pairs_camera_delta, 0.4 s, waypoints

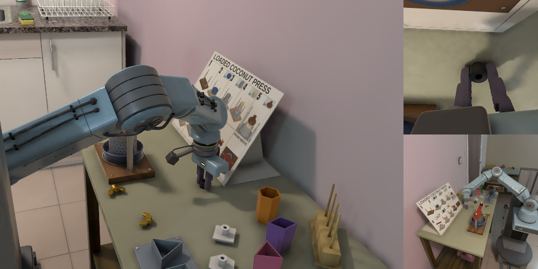R -1 123 1097, -8 89 44, 63 39 -67, 21. Camera 612, 8 -89 -44

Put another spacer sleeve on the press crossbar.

position x=-6 y=-31 z=-9 rotation rx=-0.2 ry=+2.2 rz=+1.1 grip=-4
